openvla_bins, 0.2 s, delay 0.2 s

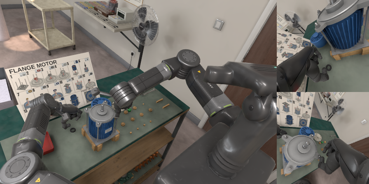R -90 91 827, -17 76 62, 10 -62 78, 6, tips 18 32 106, 18 62 108, 6 43 74, -10 40 66, -22 39 60. L -322 156 904, -8 79 61, -52 49 -70, 21, tips 17 -22 106, 17 -71 108, 6 -44 67, -10 -42 58, -22 -40 54. Base. Camera 1664, 17 -76 -62

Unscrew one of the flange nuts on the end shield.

128 128 128 128 128 128 14 128 128 128 128 128 128 128 128 128 128 128 128 128 128 128 140 102 105 125 163 158 58 128 128 128 128 128 128 128 128 128 129 129 130 128 129 129 128 128 128
